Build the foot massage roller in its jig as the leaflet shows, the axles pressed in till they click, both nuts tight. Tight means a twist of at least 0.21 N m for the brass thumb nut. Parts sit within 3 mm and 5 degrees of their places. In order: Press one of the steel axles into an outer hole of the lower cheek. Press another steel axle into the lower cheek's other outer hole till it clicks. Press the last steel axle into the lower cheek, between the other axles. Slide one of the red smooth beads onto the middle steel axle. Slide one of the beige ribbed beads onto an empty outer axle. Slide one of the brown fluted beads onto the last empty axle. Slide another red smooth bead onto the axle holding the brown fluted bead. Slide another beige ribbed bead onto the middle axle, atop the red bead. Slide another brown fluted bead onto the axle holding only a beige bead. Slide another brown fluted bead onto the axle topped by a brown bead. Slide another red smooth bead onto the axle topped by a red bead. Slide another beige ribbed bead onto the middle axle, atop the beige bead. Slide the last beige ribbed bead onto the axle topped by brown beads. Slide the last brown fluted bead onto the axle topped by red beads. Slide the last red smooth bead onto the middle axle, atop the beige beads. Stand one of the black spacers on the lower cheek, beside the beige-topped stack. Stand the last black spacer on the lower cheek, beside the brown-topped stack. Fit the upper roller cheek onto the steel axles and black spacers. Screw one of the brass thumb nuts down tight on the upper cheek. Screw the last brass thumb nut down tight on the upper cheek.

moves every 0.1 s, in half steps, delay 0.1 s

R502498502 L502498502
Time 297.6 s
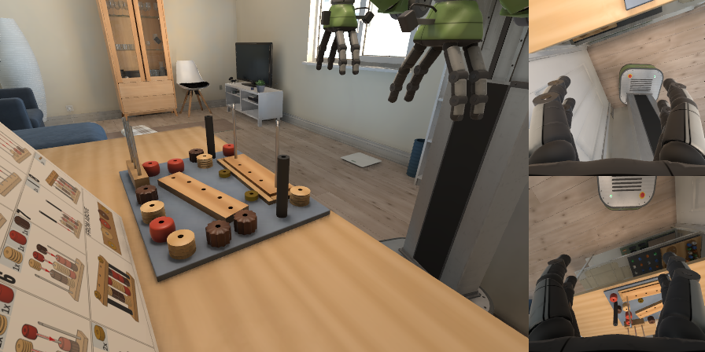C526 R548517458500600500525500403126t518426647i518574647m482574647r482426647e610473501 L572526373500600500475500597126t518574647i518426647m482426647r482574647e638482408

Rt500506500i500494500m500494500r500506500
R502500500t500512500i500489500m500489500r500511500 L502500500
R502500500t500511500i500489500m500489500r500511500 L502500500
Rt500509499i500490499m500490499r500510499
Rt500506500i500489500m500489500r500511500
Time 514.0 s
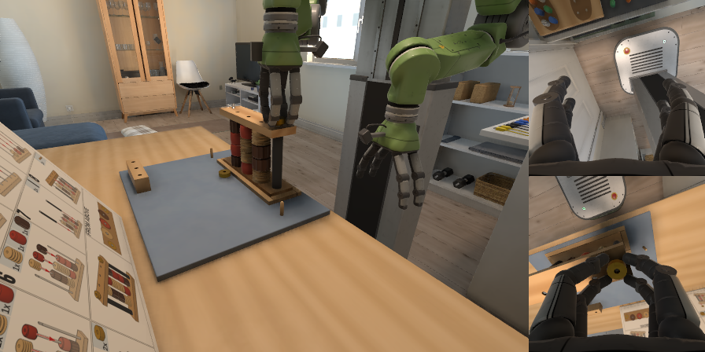C526 R506535386500600499536500407018t519482647i518516647m482518646r482484647e523492459 L568574389500600500470500595126t518574647i518426647m482426647r482574647e633493426

R500500500500398500500
R500498502500396500500
R500498502500396500500
R498498500500398502500
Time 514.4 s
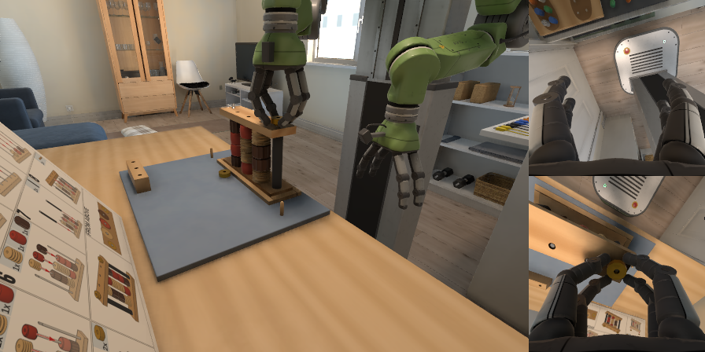C526 R506535386500600500595500470017t518484647i518516647m482517647r482484647e524487460 L568574389500600500470500595126t518574647i518426647m482426647r482574647e633493426

R500500502500398500500e502476502 Le500502500
R500500502500396500500e500484502
R500500502500398500500
R500500502500398500500e500498500
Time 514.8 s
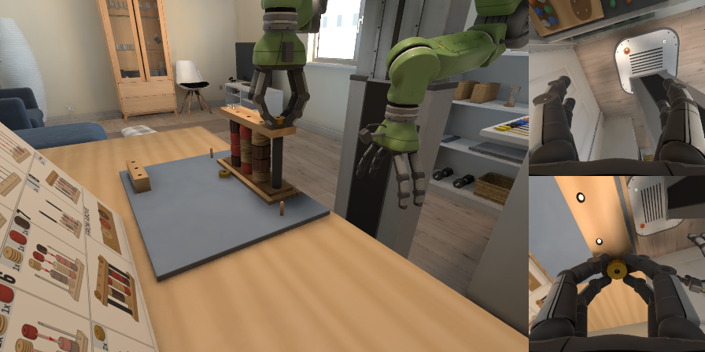C526 R506535386500600500593500537017t518484647i518516647m482517647r482484647e524484460 L568574389500600500470500595126t518574647i518426647m482426647r482574647e633493426

R500498500500398500500
R500498500500396500500e500504500 Le500500500
R500500502500396500500
R500500502500398500500e500502500 Le500498500
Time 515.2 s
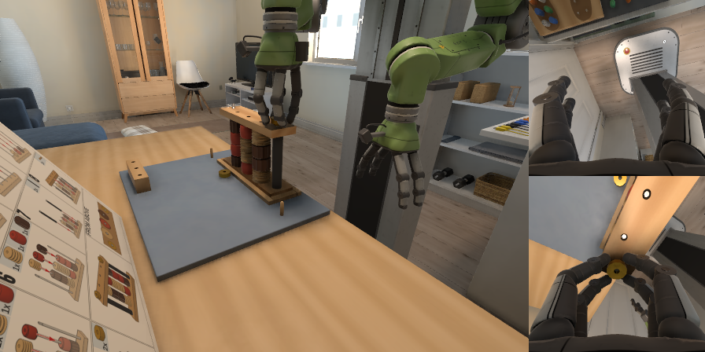C526 R506535386500600500539500592017t518484647i518516647m482517647r482484647e524484460 L568574389500600500470500595126t518574647i518426647m482426647r482574647e633493427

R500500502500398500500
R498498500498396500500e500500500
R500500500500396500500e500508500 Le500502500
R500500502500398500500
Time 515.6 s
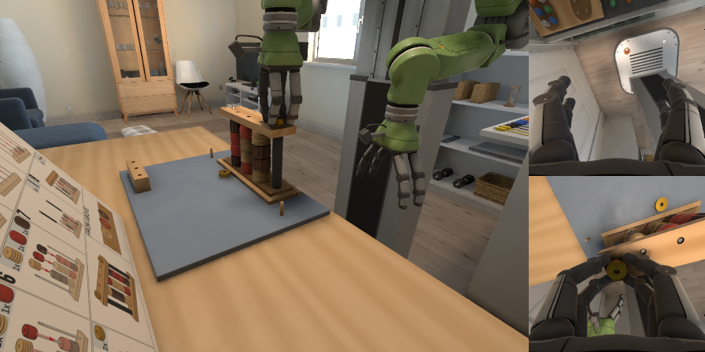C526 R506535386500600500462500592017t518484647i518516647m482517647r482484647e524484460 L568574389500600500470500595126t518574647i518426647m482426647r482574647e633493427

R500498502500398500500e500500502 Le500496500
R500500502500396500500
R500500500500396500500e500500500
R500500502500398500500
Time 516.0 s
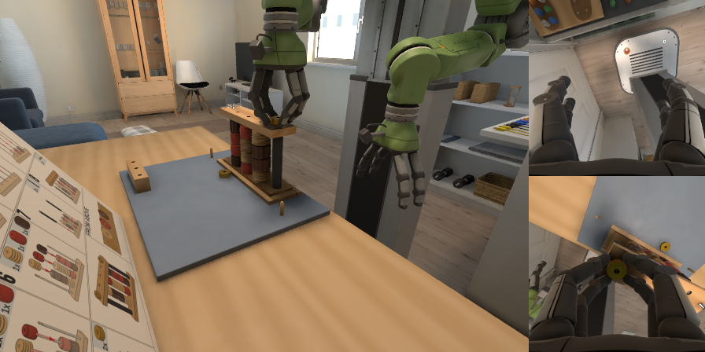C526 R506535386500600500407500538017t518484647i518516647m482517647r482484647e524484460 L568574389500600500470500595126t518574647i518426647m482426647r482574647e633493426

R498498500500404500500e500502500 Le500500500
R498498500500440500500
hold
hold
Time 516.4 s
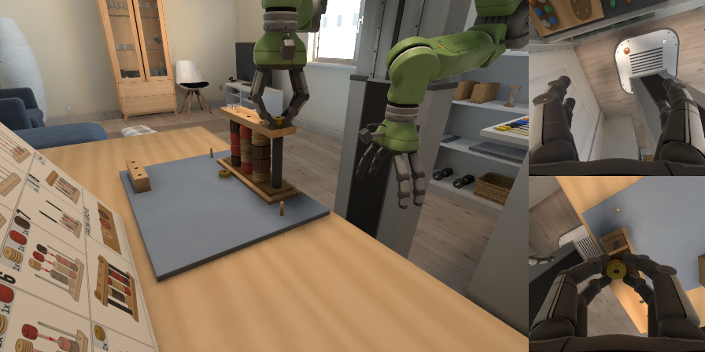C526 R506535386499600500401500483017t518484647i518516647m482517647r482484647e524484460 L568574389500600500470500595126t518574647i518426647m482426647r482574647e633493427

R500500502500500500500
hold
Rt500503500i500497500m500497500r500503500
R500500502500506500500t500505500i500495500m500494500r500505500
R500500502500514500500t500505500i500495500r500505500
R500500500500530500500t500501499i500498499m500498499r500502499
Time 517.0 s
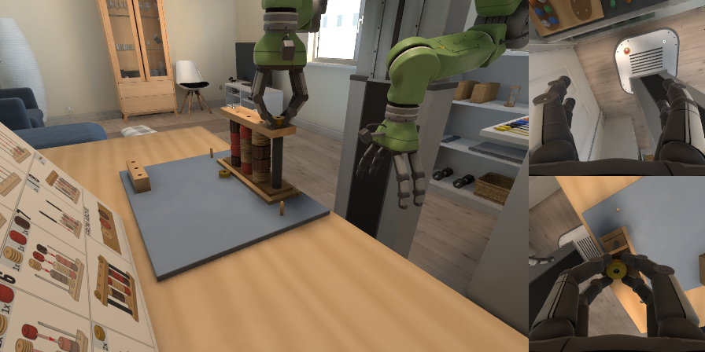C526 R506535386499600500401500486010t518487647i518513647m482513647r482487647e524484460 L568574389500600500470500595126t518574647i518426647m482426647r482574647e633493427

R500500500498548500500t500507497i500490496m500490496r500510496
R500498502498572500500t500508496i500488495m500489495r500511495
R500498502500592500500t500508497i500489495m500490495r500511495
R500498500500600500500t500508497i500487494m500491496r500511495
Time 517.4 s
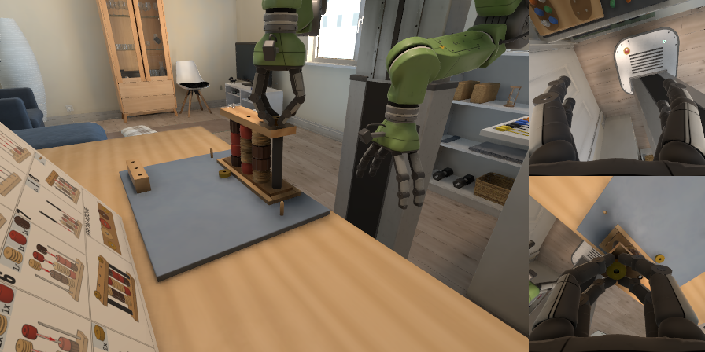C526 R506536386500600500408500539003t519491645i518509645m482507645r482492645e524487460 L568574389500600500470500595126t518574647i518426647m482426647r482574647e633493427

R500498500500602500500t500509496i500486494m500490496r500511495
R500498500500602500500t500509496i500485493m500488495r500512495
R500498500500602500500t499509496m500487494r500513494
R500498500498602500500t499510495i500485493m500486493r500515493
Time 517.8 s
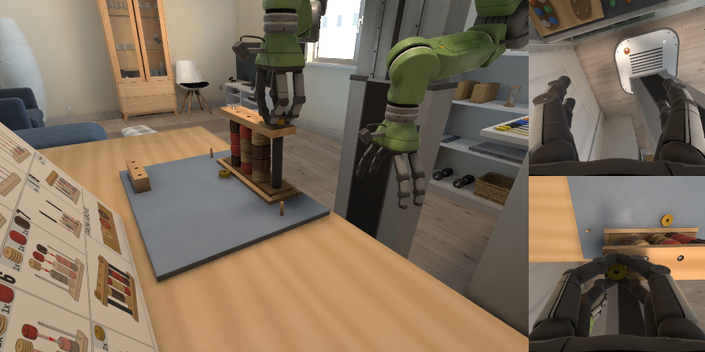C526 R506536386500600500453500589000t519493645i518507645m482506645r482493645e524490459 L568574389500600500470500595126t518574647i518426647m482426647r482574647e633493427

R500498500498604500500t499509496i500487494m500487494r500513494
R500498502500602500500t499508497i500489495m500489495r500511495
R500498502500602500500t499507497i500490496m500490496r500510496
R500498500500602500500t499506497i500491496m500491496r500509496
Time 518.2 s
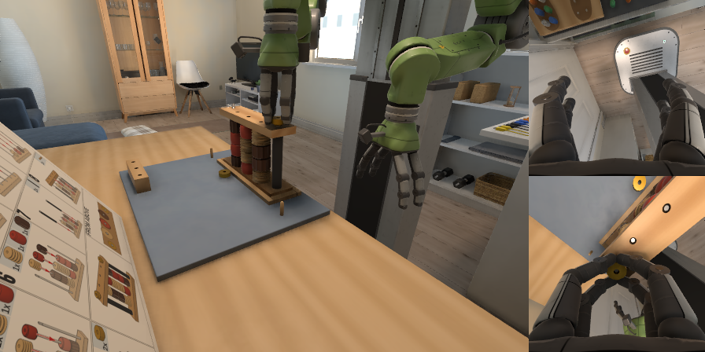C526 R507536386500600500530501596000t519493645i518507645m482507645r482494645e523494458 L568574389500600500470500595126t518574647i518426647m482426647r482574647e633493427

R498498500500602500500t500505498i500493497m500492497r500508497e498502496
R500498502500602500500i500494497m500494497r500506497
R500498502500602498500t499504499i500495498m500495498r500505498e500496500 Le502498500
R500500502500604498500t499503498i500496498m500496498r500504498e500492500
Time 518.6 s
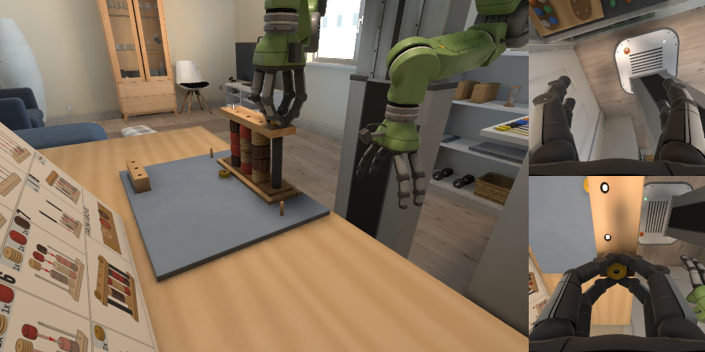C526 R506536386500600500593500538000t519492646i518507645m482507645r482493645e523496458 L568574389500600500470500595126t518574647i518426647m482426647r482574647e633493426

R500498502500604500500t499503499i500496499
R500498502500602500500t499502499i500497499m500497499r500502499e500504496
R500500502500602500500r500503499e500498498
R500500502500602500500r500503499e500498500
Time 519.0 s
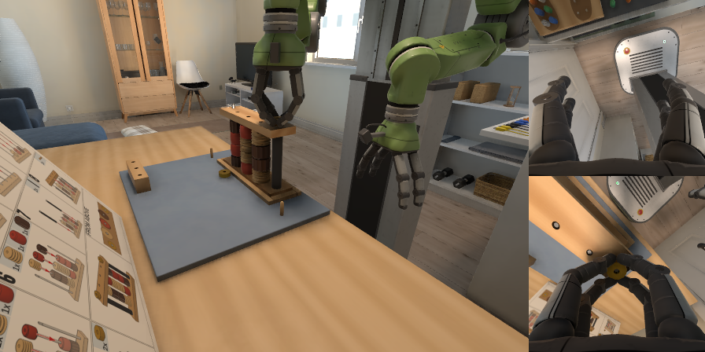C526 R506536386500600500595500470000t519492646i518508645m482508645r482493645e523496457 L568574389500600500470500595126t518574647i518426647m482426647r482574647e632493426

R500500502500602500500i500498499m500497499r500502499e500500500
R500500502500602500500t500502499m500498499e500500500
R500500502500602500500e500502500
R500500502498602500500e500502500
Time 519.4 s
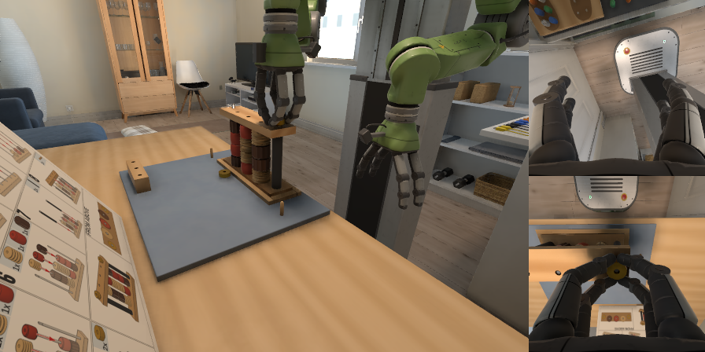C526 R506536386500600500538500407000t519492646i518508645m482508645r482493645e523496457 L568574389500600500470500595126t518574647i518426647m482426647r482574647e632492426

R500500502498602500500e500500502
R502500502500602500500t499503499i500497499m500497499r500503499
R502500502500604500500i500496499m500496499e500500500 Le500502500
R500500502500604500500
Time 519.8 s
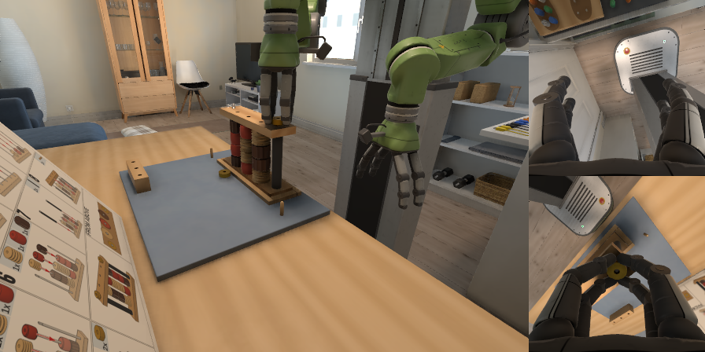C526 R506536386499600500471500404000t519492646i518508645m482508645r482493645e523497457 L568574389500600500470500595126t518574647i518426647m482426647r482574647e632492426

R500500502500602500500
R500500502498602500500
R502500502498596500500t500502499i500498499m500498499r500501500
R500500502500558500500t500501499m500499499
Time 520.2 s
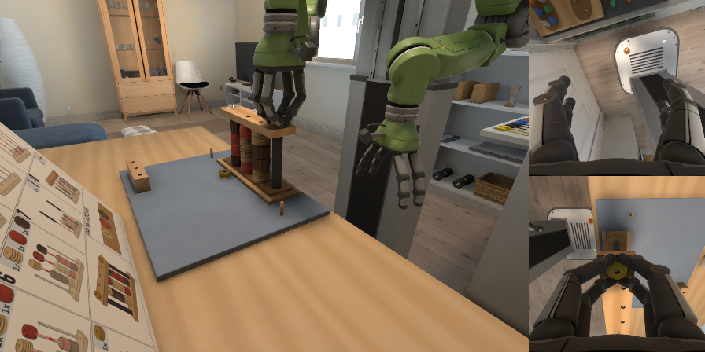C526 R506536386500600500412499453000t519492646i518508646m482508646r482493645e523499457 L568574389500600500470500595126t518574647i518426647m482426647r482574647e633493426

R500500502500518500500i500499499r501500500
hold
R500500502500500500500
R500498502500496500500r500501500
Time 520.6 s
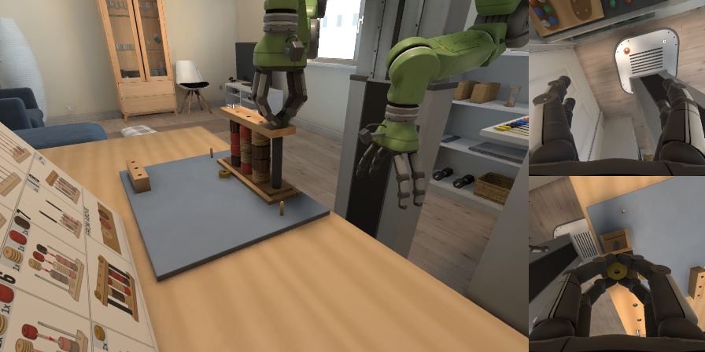C526 R506536386500600500405500468001t519492645i518509645m482508645r482493645e523500456 L568574389500600500470500595126t518574647i518426647m482426647r482574647e633493426

R500498502500478500500t500501500i500499500m500499500
R500500502500454500500t500499500i500501500m500501500r500499500
R500500502500428500500t500498500i500501500m500502500r500499500
R500500502500408500500t500497500i500502500m500503500r500498500
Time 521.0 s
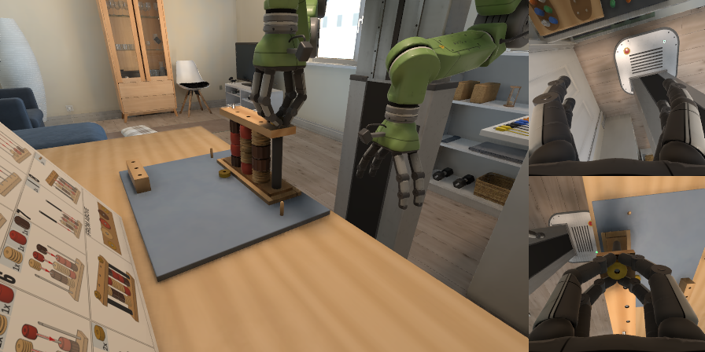C526 R506536386500600500416500446002t519492645i518510646m482508645r482492646e523499457 L568574389500600500470500595126t518574647i518426647m482426647r482574647e633493426

R500500502500398500500t500497500i500502500m500504500r500497500e502478506 Le502500500
R500500500500396500500t500495500i500503499m500506500r500496499
R502498500500396500500t500495501m500506501r500497500
R502498500500398500500i500502500m500505501
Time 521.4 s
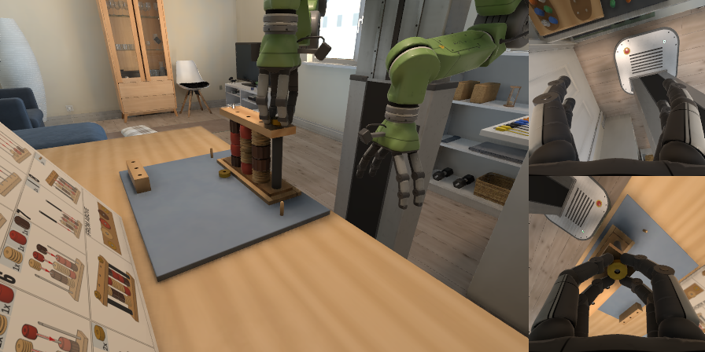C526 R506536386500600500488500401011t519486645i518514645m482513645r482488645e523495458 L568574389500600500470500595126t518574647i518426647m482426647r482574647e633493427

R500500502500398500500r500498500
R500500502500398500500t499500500m500499500r500499500
R500500502500398500500m500499500r500499500
R500498500500396500500i500501501m500500501r500498501e500476504 Le500500500
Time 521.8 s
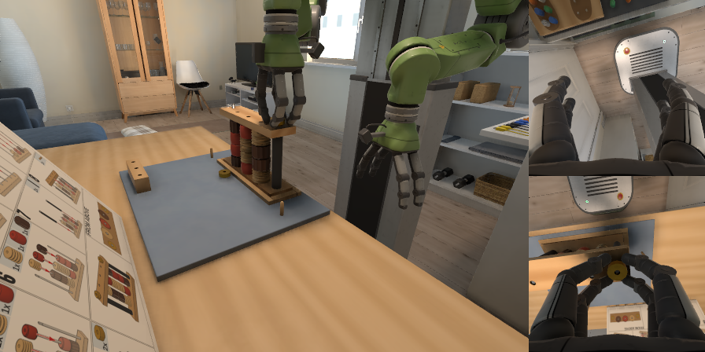C526 R507536386500600500553500415013t519485646i518515646m482515646r482486646e524492459 L568574389500600500470500595126t518574647i518426647m482426647r482574647e633493426

R498498502500396500500t500499501m500501501
R498500502500398500500t500499500
R500500500500398500500t500499500m500501500
R500498500500396500500i500501500r500499500
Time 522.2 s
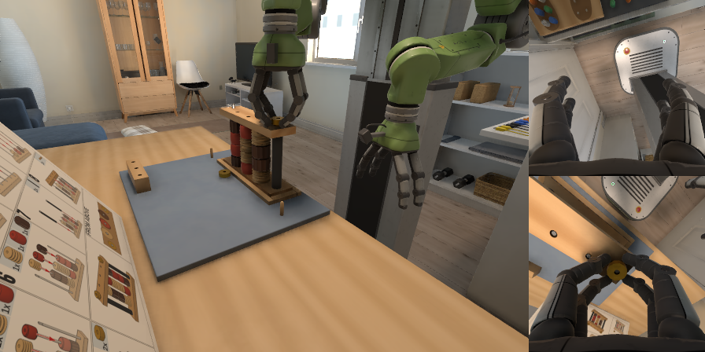C526 R506536386500600500598500479015t518484646i518516647m482515646r482484646e524488460 L568574389500600500470500595126t518574647i518426647m482426647r482574647e633493426

R500500502500396502500
R500500502500398500500
R500500502500398500500e500492500
R500500502500398500500e500500500
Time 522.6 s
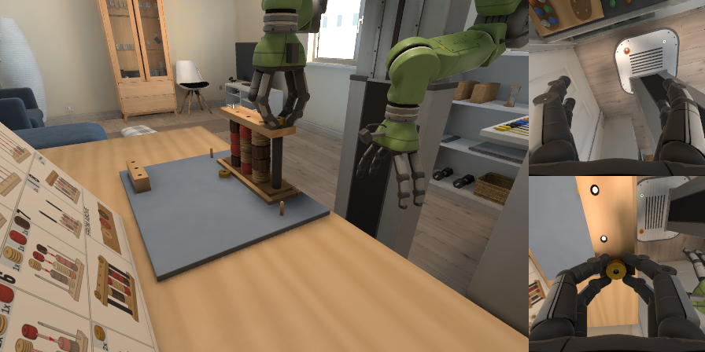C526 R506536386500600500584500554017t518484646i518516647m482516646r482484646e524484460 L568574389500600500470500595126t518574647i518426647m482426647r482574647e633493426

R500498500500396500500
R500498500500396500500e500502500 Le498500500
R500500502500398500500
R500500502500398500500e500500502
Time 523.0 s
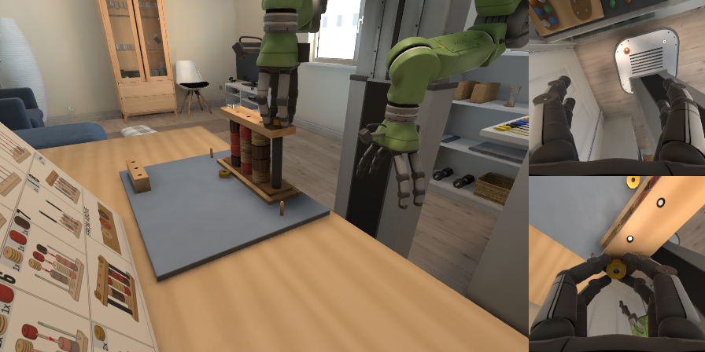C526 R507536386500600500520500598017t518484646i518517647m482516646r482484646e524484460 L568574389500600500470500595126t518574647i518426647m482426647r482574647e633493427

R500500502500396500500e500502502
R500500500500396500500
R500498500500398500500e500504500 Le500498500
R500500502500398500500
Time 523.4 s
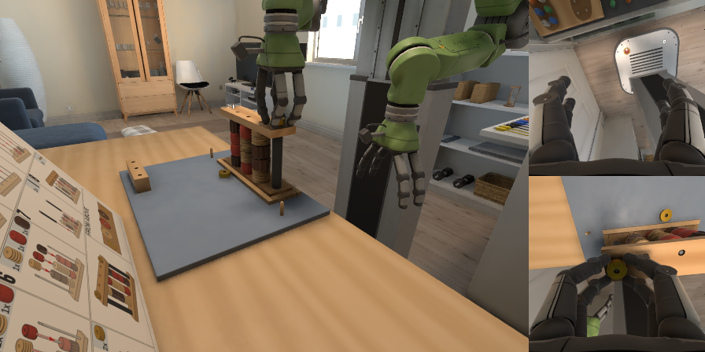C526 R507536386500600500444499583017t518484646i518517647m482516646r482484646e524483460 L568574389500600500470500595126t518574647i518426647m482426647r482574647e633493427

R498500502500398500500e500502502
R500500502500396498500
R500498500500396498500e500502500 Le500500500
R500498500500404500500
